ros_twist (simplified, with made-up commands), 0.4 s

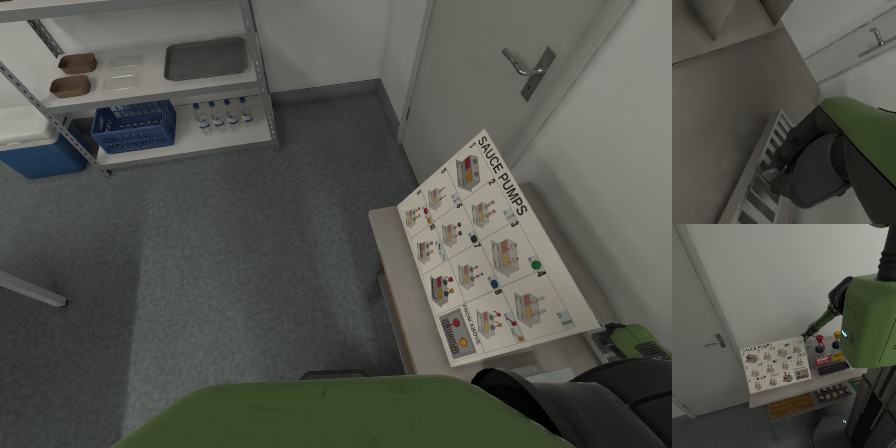R 216 -625 57, 18 -35 -92, 96 25 9, 0, tips 15 42 123, 24 54 125, 6 55 125, -10 42 56. Base. Camera 117 -4 815, 50 -2 -87, -4 -100 0

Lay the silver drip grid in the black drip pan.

twist: {linear: {x: -0.010, y: 0.045, z: 0.054}, angular: {x: -0.13, y: 0.50, z: 0.15}}
gripper: {position: 0.000}
thumb: {thumb_x: 0.000, thumb_y: 0.000, thumb_z: 0.000}
index: {index_x: 0.000, index_y: 0.000, index_z: 0.000}
middle: {middle_x: 0.000, middle_y: 0.000, middle_z: 0.000}
ring: {ring_x: 0.000, ring_y: 0.000, ring_z: 0.000}
cmd_vel: {linear: {x: 0.000, y: 0.000}, angular: {z: 0.000}}
